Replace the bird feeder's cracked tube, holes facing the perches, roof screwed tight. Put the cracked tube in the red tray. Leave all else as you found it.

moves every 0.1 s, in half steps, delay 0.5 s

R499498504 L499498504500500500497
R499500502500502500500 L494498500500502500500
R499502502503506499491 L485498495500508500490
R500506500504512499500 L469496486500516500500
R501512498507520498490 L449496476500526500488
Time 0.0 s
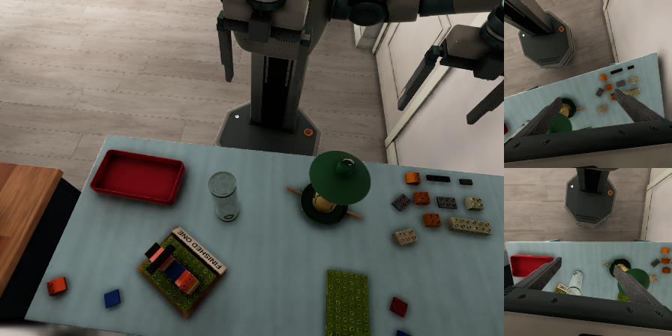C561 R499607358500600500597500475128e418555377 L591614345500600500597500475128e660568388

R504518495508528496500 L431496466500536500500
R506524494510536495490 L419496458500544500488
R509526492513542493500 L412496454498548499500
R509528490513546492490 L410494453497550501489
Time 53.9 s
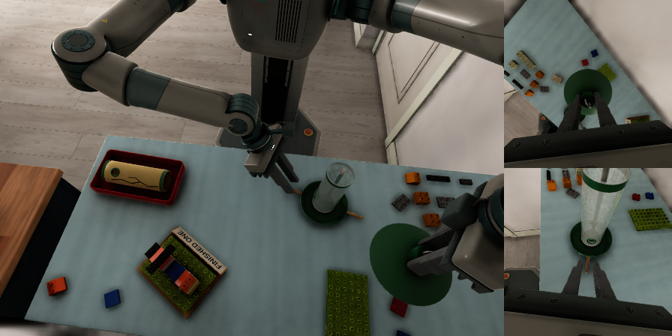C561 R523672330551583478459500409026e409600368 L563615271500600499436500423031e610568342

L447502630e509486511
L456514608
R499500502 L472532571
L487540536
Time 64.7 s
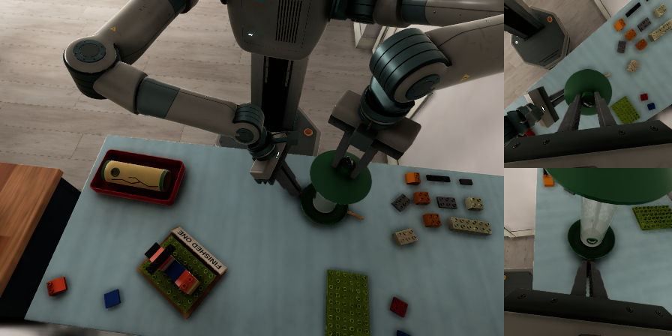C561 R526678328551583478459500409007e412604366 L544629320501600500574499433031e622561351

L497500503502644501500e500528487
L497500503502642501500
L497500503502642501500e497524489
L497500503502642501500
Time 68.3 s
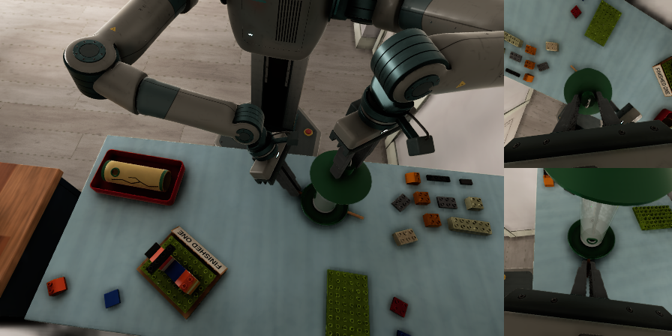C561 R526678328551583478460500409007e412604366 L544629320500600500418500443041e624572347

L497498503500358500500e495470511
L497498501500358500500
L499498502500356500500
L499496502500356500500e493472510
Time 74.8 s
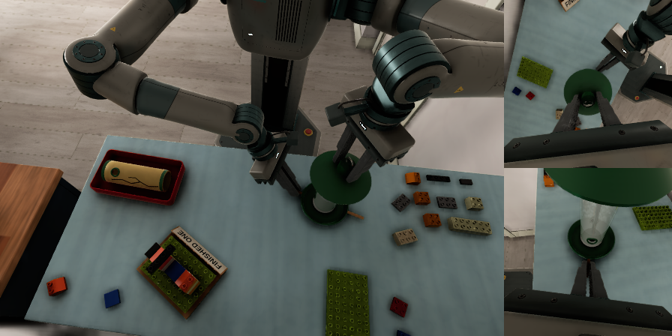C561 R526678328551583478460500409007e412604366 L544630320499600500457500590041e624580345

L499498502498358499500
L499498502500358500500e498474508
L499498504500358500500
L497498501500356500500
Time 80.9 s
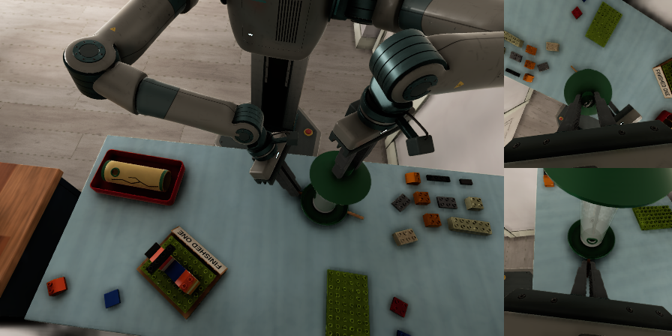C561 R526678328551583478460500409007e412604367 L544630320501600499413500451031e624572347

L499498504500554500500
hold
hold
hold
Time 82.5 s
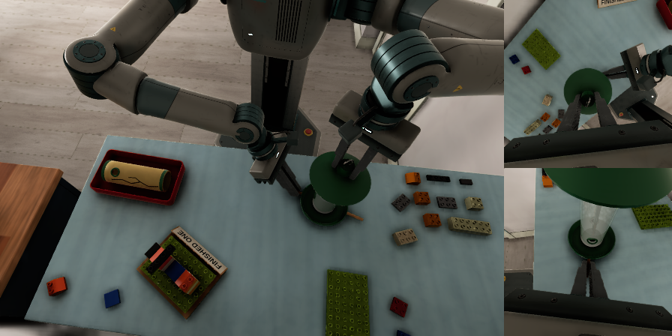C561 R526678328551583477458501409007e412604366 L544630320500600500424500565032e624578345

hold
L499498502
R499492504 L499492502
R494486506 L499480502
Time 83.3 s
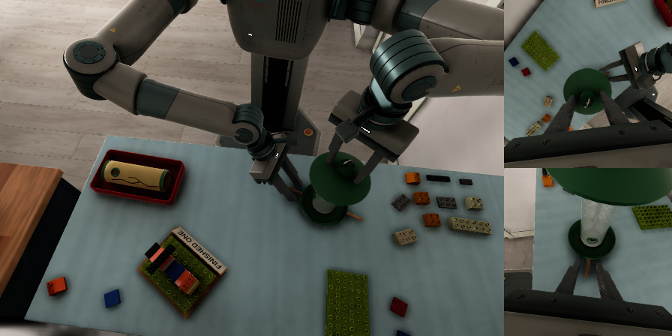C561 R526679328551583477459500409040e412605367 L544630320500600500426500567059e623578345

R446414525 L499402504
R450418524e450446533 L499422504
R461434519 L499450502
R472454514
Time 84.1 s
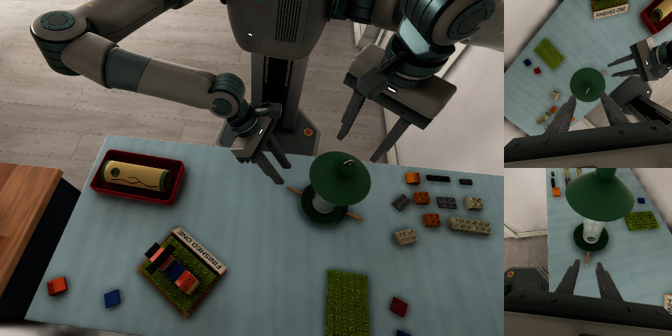C561 R516662333551583477459500409040e401593373 L544608320500600500426500567059e620567347

hold
R499498504
hold
hold
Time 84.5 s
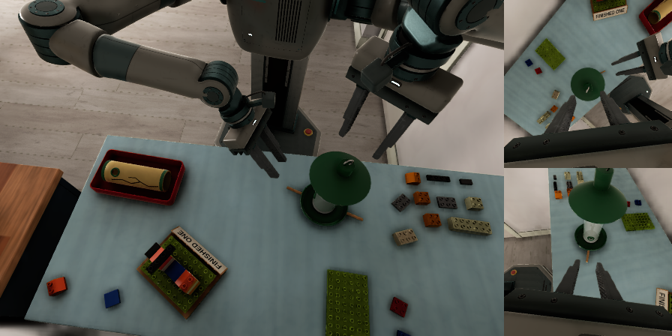C561 R512656334551583477459500409040e397589375 L544605320500600500426500567059e619566347

hold
hold
hold
hold
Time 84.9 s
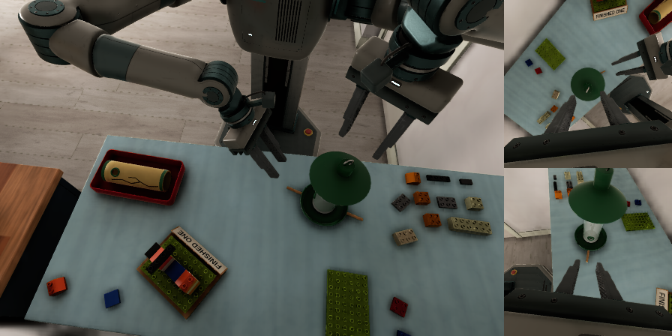C561 R512656334551583477459500409040e397589376 L544605320500600500426500567059e619566347

hold
hold
hold
hold
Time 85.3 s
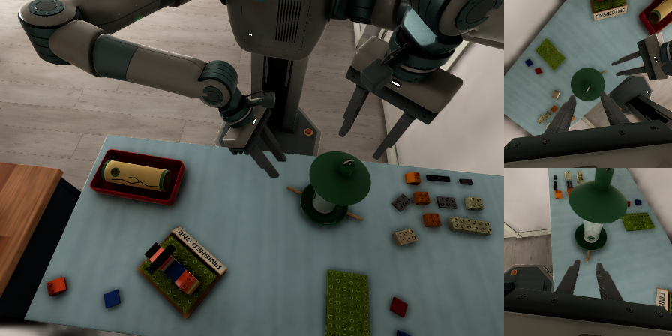C561 R512655335551583477459500409040e397589376 L544605320500600500426500567059e619566347

done
